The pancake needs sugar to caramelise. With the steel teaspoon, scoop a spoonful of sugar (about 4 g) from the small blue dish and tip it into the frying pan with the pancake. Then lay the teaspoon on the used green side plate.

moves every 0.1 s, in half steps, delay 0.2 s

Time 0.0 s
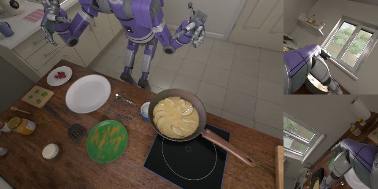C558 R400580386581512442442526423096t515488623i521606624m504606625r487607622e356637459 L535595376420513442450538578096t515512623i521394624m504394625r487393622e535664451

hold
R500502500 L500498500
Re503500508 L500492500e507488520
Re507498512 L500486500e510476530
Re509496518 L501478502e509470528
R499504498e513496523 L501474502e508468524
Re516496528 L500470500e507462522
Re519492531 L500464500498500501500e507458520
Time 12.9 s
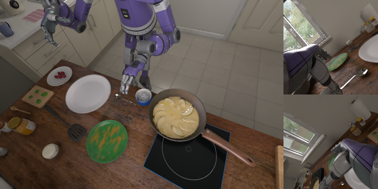C558 R400580386581512442442526423096t515488623i521606624m504606625r487607622e370627482 L469639346477583449543556571096t515512623i520396625m504399625r487395622e534638442

Lm502528461r502538448
Lm501509479r501510464
Lm501503492r501501488
Lm500500494r500500495
hold
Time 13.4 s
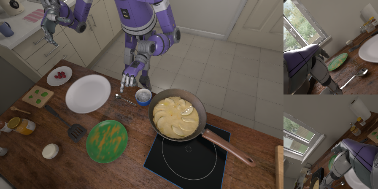C558 R400580386581512442442526423096t515488623i521606624m504606625r487607622e370627482 L469639346477583449543556571071t515512623i516395624m506457579r490460569e534638442

hold
hold
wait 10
L498506497506500498500t500494502i499506502
L496514491514500495500t500488502i499514502
L494522485520500493500t500485500i499517497
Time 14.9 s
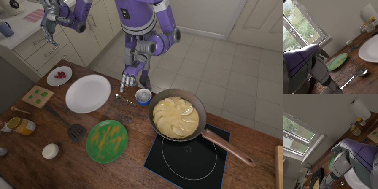C558 R400580386581512442442526423096t515488623i521606624m504606625r487607622e370627482 L469639346477583449543556571071t515512623i516395624m506456574r490460566e534638442

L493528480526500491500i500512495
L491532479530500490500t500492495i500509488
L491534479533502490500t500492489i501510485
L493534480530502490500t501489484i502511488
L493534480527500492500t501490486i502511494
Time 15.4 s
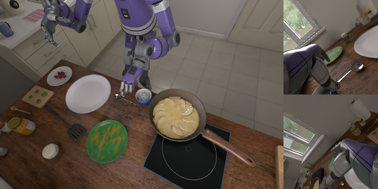C558 R400580386581512442442526423096t515488623i521606624m504606625r487607622e370627482 L467646342483593466546537580045t515495623i515414619m506456574r490460566e532637431

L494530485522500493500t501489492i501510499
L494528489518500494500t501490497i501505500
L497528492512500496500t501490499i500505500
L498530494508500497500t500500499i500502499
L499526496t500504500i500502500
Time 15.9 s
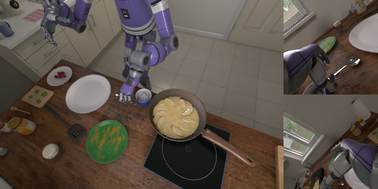C558 R400580386581512442442526423096t515488623i521606624m504606625r487607622e370627482 L465655339491599489549514586020t516479607i517431608m506456574r490460566e527634419

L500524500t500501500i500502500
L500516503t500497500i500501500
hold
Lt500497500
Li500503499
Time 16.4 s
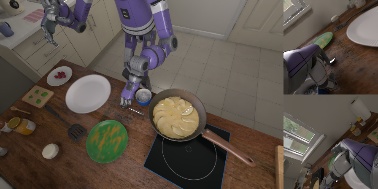C558 R400580386581512442442526423096t515488623i521606624m504606625r487607622e370627482 L465661338492599492549511587016t517476606i517434608m506456574r490460566e526635419

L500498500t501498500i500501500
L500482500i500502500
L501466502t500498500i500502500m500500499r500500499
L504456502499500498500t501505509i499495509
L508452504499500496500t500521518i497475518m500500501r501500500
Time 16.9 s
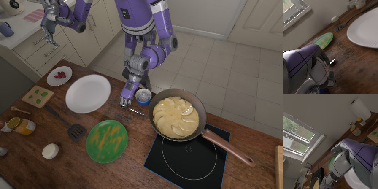C558 R400580386581512442442526423096t515488623i521606624m504606625r487607622e370627482 L465659338492599492549511587012t518473606i518435608m506456574r490460566e526634419

L513458508496498488500t501535516i496463515m500500501r500500501
L521468511495498481500t500533508i499467506
L528476514493498475500t498520500
L531484514493498470500t497509499
L532490516491500469500
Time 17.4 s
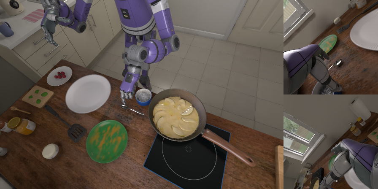C558 R400580386581512442442526423096t515488623i521606624m504606625r487607622e370627482 L469648340503599489549509587066t518507624i514397624m506456574r490460566e528632416

L531492514491500469500
L528494514494498472500
L523494510495498476500
L519496508494500482500
L512496506496500488500
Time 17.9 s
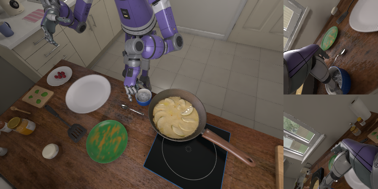C558 R400580386581512442442526423096t515488623i521606624m504606625r487607622e370627482 L479645344529594481549502587071t515512623i515396624m506456574r490460566e532630414

L508500504
L503500500500500497500
hold
hold
hold
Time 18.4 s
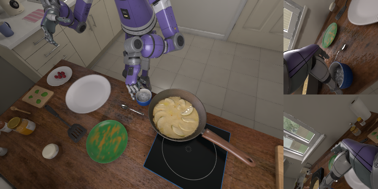C558 R400580386581512442442526423096t515488623i521606624m504606625r487607622e370627482 L481645345537591479549500587071t515512623i515396624m506456574r490460566e533629414

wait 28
L505516496
L512532493
L518540491
L517540489
L516538491
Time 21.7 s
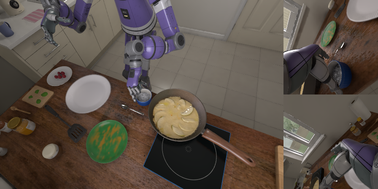C558 R400580386581512442442526423096t515488623i521606624m504606625r487607622e370627482 L483649344537591479549500587071t515512623i515396624m506456574r490460566e534629415

L512532493
L508518497
hold
Lt500498501
Lt500493503i500502501
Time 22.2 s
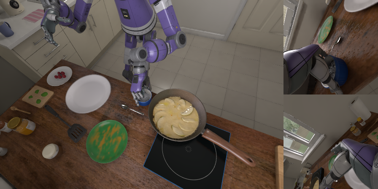C558 R400580387581512442442526423096t515488623i521606624m504606625r487607622e370627482 L486657342537591479549500587073t515514622i515396624m506456574r490460566e537630419

L502502499t500489503i500507502m500500499r500500499
Lt500487503i500511503m500500497r500500497
Lt499489503i500512503
Lt499490502i500514503m500500497r500500497
Lt499488502i500513503m500500497r500500497
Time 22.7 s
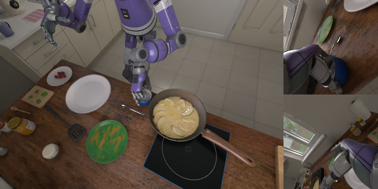C558 R400580387581512442442526423096t515488623i521606624m504606625r487607622e370627482 L486657342537591479549500587064t515507624i515399625m506456572r490460564e537630419

Lt500487502m500500497
Lm500500497r500500497
hold
L498502501m500500497r500499497
L492500503
L483498508m500500497r500499498
L473498511
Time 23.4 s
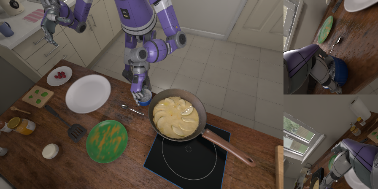C558 R400580386581512442442526423096t515488623i521606624m504606625r487607622e370627482 L486657342537591479549501587063t515506624i514400626m506456566r490459559e537630419

L468498511m500499498r500499498
L464498515
L459498516
L458500517
L459500516
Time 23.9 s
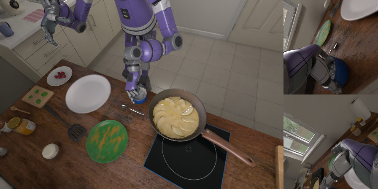C558 R400580386581512442442526423096t515488623i521606624m504606625r487607622e370627482 L478657345537591479549500587063t515507624i515401626m506455563r490458556e532632418

L465500514
L471500512
L476502511
L479502509e485502494
L488502504e494500492
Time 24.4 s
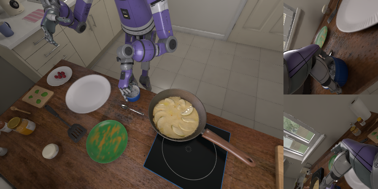C558 R400580386581512442442526423096t515488623i521606624m504606625r487607622e370627482 L468657349537591479549500587063t515507624i515401626m506455563r490458556e523635418

Le498500497
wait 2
Lt500491502i501508502r500499500
Lt500497501i500503501r500499500
Lt500501500i500499500r500501500
Li500499500r500501500
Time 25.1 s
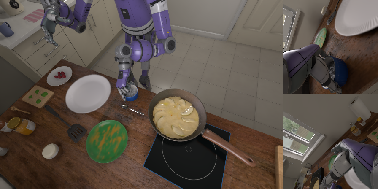C558 R400580387581512442442526423096t515488623i521606624m504606625r487607622e370627482 L466657350536591479549501587064t515507624i514401626m506455563r490458556e522635417

Lt500500501i500498499
Lt500501500
Lt501501500i501498500
hold
Li500499500
hold
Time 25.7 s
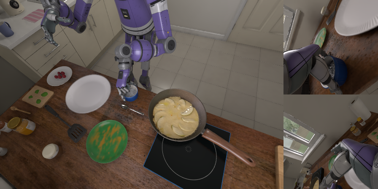C558 R400580387581512442442526423096t515488623i521606624m504606625r487607622e370627482 L466657350537591479549500587070t514512623i514398625m506455563r490458556e522635417

L500498500
Li500501500
hold
L498496501
L497492502
L491482504t500501500i500499500m500501503r500501502
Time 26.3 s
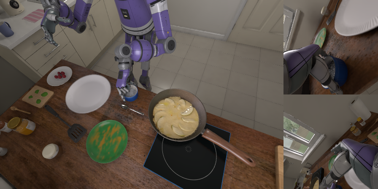C558 R400580386581512442442526423096t515488623i521606624m504606625r487607622e370627482 L466657350537591479549500587070t515512623i514398625m506455563r490458556e522635417

L486470505i501498500m500500506r500501505
L485456504501498502500i501498500m500502507r500500507
L489452498502498506500t500496501i501506501m500500508r500501508
L505462476504498515500t500491501i500511501
L521476454507498525500t500488501i500513500
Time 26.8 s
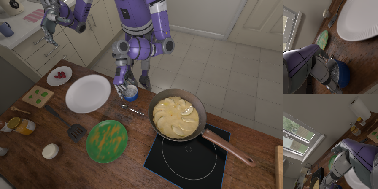C558 R400580386581512442442526423096t515488623i521606624m504606625r487607622e370627482 L464650351536591479549500587072t515513623i515396624m506456569r490459560e519634415

L531488441507496530500t500487500i500512493
L534494439507496530500t500488495i500513486
L536498438507496530500t500488488i501512484
L537504439507496530500t500488484i501510489
L533510445505496526500t500490487i501510495
